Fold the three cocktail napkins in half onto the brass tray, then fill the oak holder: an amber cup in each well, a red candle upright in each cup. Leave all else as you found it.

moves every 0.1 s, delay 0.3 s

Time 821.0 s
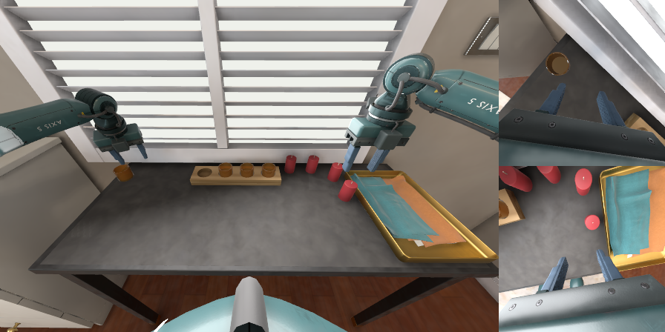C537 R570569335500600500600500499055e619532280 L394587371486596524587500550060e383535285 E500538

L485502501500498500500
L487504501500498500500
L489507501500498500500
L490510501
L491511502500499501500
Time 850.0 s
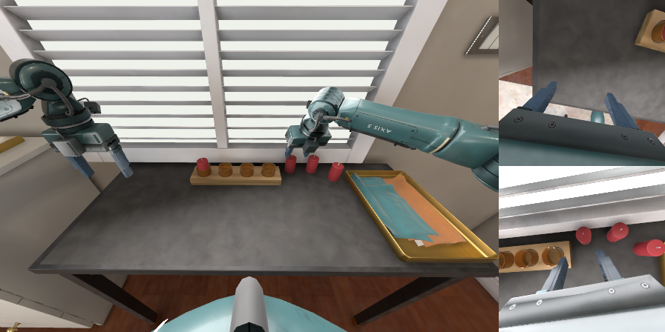C537 R546580368496590544600500508054e604537296 L410570332500600500600500499091e373531269 E500538

R534500499500504500500
R531500499500503500500
R528500499500503500500
R525500500500503500500
R521500500
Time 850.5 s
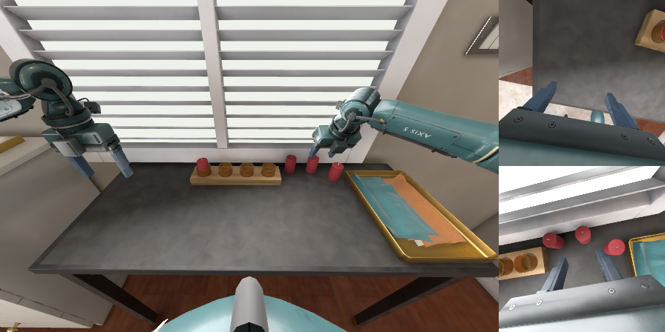C537 R563580368499590544600500502054e614538288 L410570332500600500600500499091e373531269 E500538

R517500500
R514502501
R512505502
R511509503
R510511504
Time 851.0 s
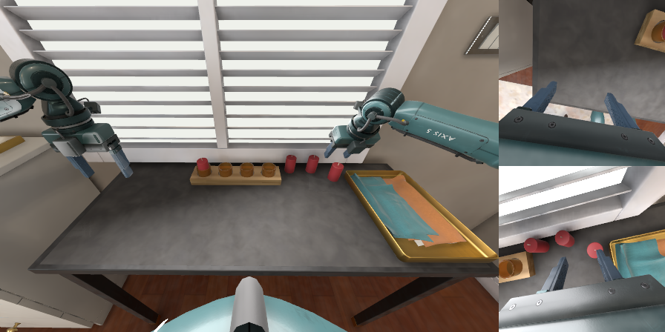C537 R574580368500590544600500499054e618538283 L410570332500600500600500499091e373531269 E500538

R509512504
R508512504
R506510504
R504508503
hold
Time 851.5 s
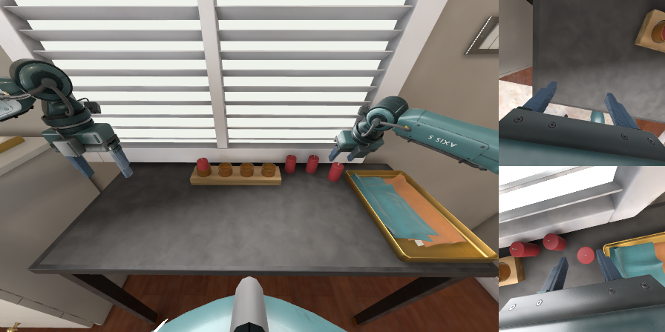C537 R579586370500590544600500499054e619541282 L410570332500600500600500499091e373531269 E500538

hold
hold
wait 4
R499503500
R499507500
R500510500
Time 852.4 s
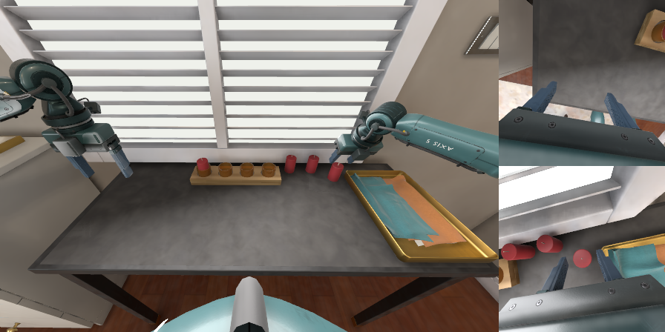C537 R580588370500590544600500499054e619541282 L410570332500600500600500499091e373531269 E500538

R500512500
R500512499
R500512499e500501500
R500509500e500500500
R501507500e500501500
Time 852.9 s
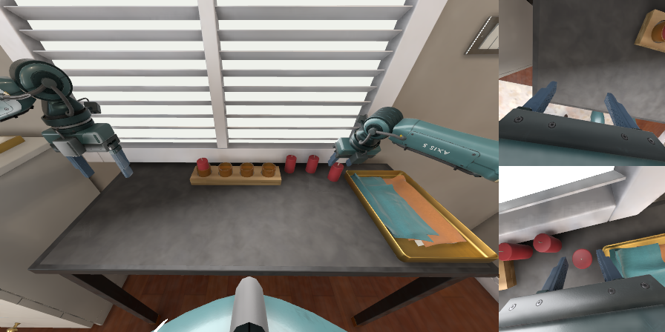C537 R580592370500590544600500499054e619543282 L410570332500600500600500499091e373531269 E500538

R500504500e500502500
Re500500500
hold
hold
R500500500500500500496
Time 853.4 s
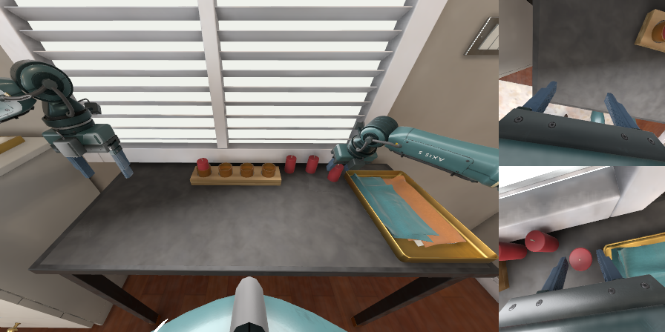C537 R580596370500590544600500499054e619544282 L410571332500600500600500499091e373531269 E500538

hold
hold
R500500500500500500496
hold
R500500500500500500496
